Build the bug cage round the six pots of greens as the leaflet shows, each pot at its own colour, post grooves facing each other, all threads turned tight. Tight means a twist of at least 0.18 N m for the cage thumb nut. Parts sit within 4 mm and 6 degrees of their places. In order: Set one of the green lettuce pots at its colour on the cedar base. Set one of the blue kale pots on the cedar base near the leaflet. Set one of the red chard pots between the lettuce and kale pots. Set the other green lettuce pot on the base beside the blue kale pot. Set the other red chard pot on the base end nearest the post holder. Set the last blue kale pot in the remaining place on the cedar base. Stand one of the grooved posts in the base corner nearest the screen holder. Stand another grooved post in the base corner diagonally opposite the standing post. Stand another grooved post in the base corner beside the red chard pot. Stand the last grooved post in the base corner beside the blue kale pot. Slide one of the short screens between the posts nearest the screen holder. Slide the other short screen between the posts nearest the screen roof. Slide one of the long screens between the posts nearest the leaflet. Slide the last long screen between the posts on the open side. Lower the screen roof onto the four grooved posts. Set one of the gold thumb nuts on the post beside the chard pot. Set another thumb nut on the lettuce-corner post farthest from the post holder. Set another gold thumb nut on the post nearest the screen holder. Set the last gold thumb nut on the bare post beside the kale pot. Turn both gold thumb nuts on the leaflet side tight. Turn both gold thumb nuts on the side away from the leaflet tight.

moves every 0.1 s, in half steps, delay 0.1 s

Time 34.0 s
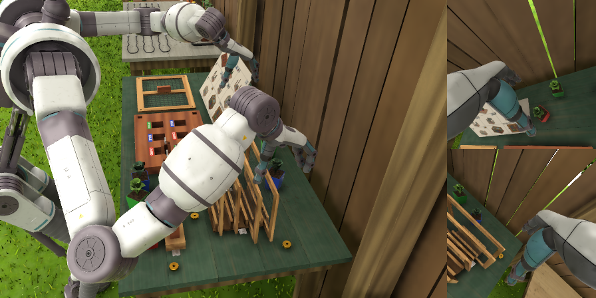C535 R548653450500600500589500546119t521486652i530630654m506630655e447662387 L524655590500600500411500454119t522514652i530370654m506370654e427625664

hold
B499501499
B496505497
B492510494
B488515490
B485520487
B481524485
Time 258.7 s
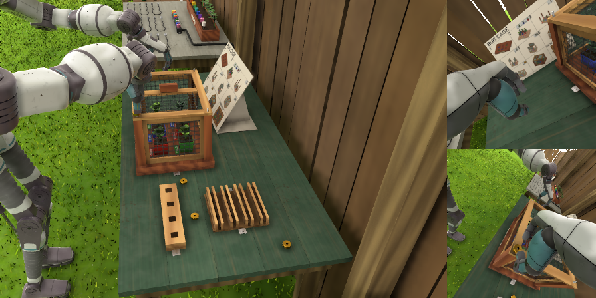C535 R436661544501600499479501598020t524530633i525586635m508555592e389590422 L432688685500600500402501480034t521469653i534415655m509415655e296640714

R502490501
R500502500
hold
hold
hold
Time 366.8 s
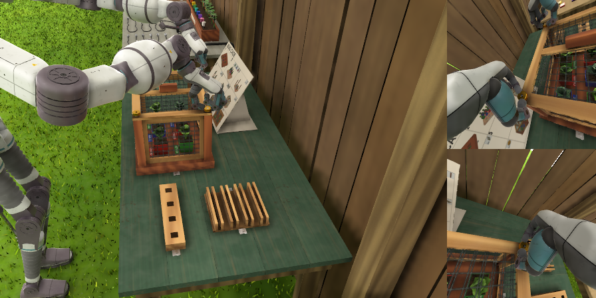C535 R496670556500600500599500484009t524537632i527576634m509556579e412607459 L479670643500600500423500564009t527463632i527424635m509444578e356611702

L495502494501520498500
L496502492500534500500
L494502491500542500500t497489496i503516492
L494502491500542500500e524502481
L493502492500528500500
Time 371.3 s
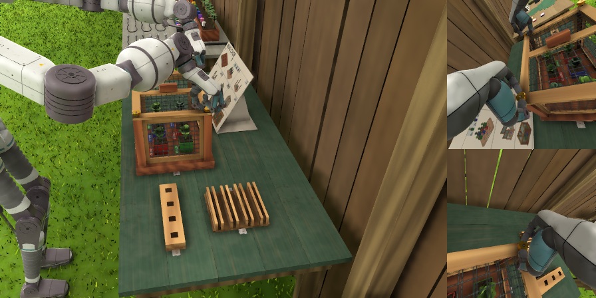C535 R496670555500600500589500455009t521536633i527576634m509556579e414609465 L479670642500600500447500585009t526464632i526424635m509445579e360612698

L500502497
hold
R501500498500504500500 L500502497500504500500
R500500497500520500500 L500502497500520500500
R498502496499536502500e511502533 L501502496500536500500
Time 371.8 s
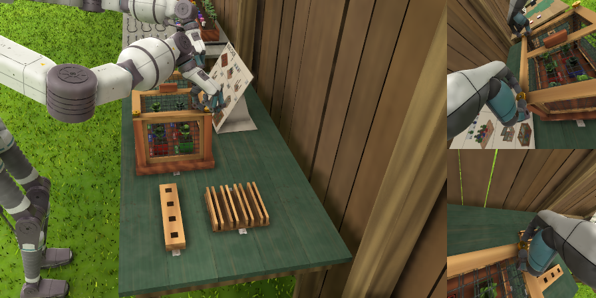C535 R496670555500600500587500451010t521536633i527576634m509556578e414610467 L479670642500600500450500586009t527464632i526424635m509445579e361612697

R498502499499542502500 L501502496500544500500
R500502503500540500500 L501502496500542500500
R500502503500526500500 L500504497502526501500
R499500504499510502500 L501504498502510501500
Rt506513495i502488495
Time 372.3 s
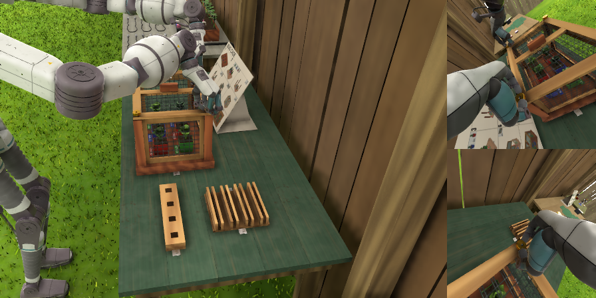C535 R495670555500600500569500428008t521537632i527575634m509556578e416611474 L479670641501600500477500597010t528464633i527424635m509445579e368612690

hold
L501504498500504500500t496488495m500499499e507492498
L501504498500520500500
L500504497502536501500
R502502504 L500504497502544501500
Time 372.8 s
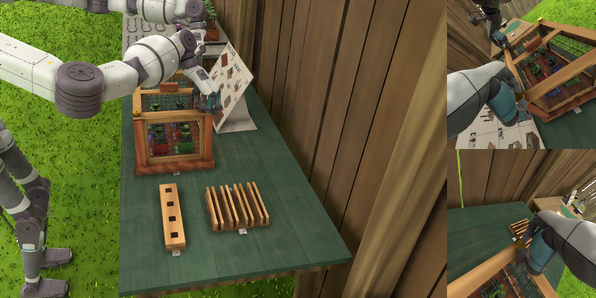C535 R495670554500600500569500428008t523538632i527575634m509556578e416611475 L478670641501600500486501599010t528464633i527424635m509444578e370611689

L502504497502542501500
L502504497502526501500
hold
hold
L504504498502520501500
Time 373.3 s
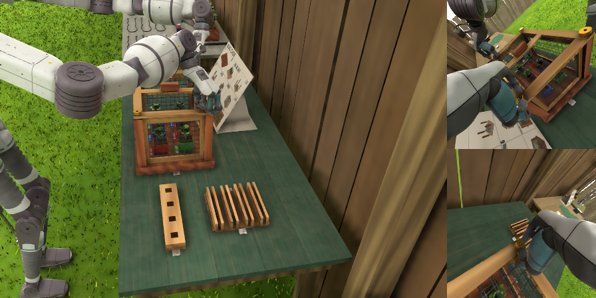C535 R495670554500600500569500427007t524539632i527575634m509556578e416611475 L478670641501600500509500600010t528464633i527425634m509444578e376610682

L505504496502538501500
L504504495502546501500t494488494i502512494
L504504495502542501500
R501502506500500500500 L505504494502526501500
L506504495502512501500
